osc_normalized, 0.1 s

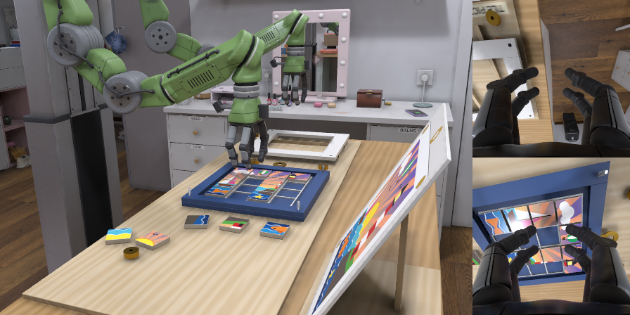R 517 -138 76, 1 0 -100, 14 99 0, 44, tips 18 -30 147, 18 30 147, -18 30 147, -18 -30 147. L 485 427 123, 0 0 -100, 10 100 0, 39, tips 18 27 147, 18 -28 146, -18 -28 146, -18 28 147. Base. Camera 884 -1132 400, -36 89 -29, 93 36 -3

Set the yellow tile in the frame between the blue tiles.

[-0.064, -0.160, 0.004, 0.005, 0.001, -0.103, 0.30, 0.000, 0.000, 0.000, 0.000, 0.000, 0.000, 0.000, 0.000, 0.000, 0.000, 0.000, 0.000, -0.001, -0.002, 0.002, 0.000, 0.000, 0.000, 0.39, 0.000, 0.000, 0.000, 0.000, 0.000, 0.000, 0.000, 0.000, 0.000, 0.000, 0.000, 0.000, 0.000, 0.000, 0.000]
